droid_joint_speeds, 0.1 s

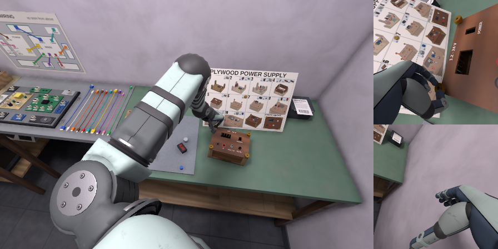R joints 166 -1 -85 100 -79 -37 -11, 332 -453 549, 0 0 -100, 100 0 0, 81, tips 13 -10 103, 18 89 104, 3 90 105, -11 90 102. L joints 105 11 -15 83 -24 13 -18, 578 305 84, -1 0 -100, -99 16 1, 5, tips 15 -27 90, 15 -52 91, 6 -36 59, -8 -34 53. Torso joints 837. Base. Head 43 52. Camera 109 51 763, 45 42 -79, 69 -73 0

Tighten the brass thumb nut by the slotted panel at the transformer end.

[-0.01, 0.00, 0.01, -0.01, 0.00, 0.00, 0.00, 0.00, 0.000, 0.000, 0.000, 0.000, 0.000, 0.000, 0.000, 0.000, 0.000, 0.000, 0.000, 0.000, -0.10, 0.07, -0.11, -0.22, -0.35, -0.21, -0.34, 1.00, 0.000, 0.000, 0.000, 0.000, 0.000, 0.000, 0.000, 0.000, -0.014, 0.000, 0.000, 0.000, 0.000, 0.000, 0.000, 0.00, 0.00, 0.00]
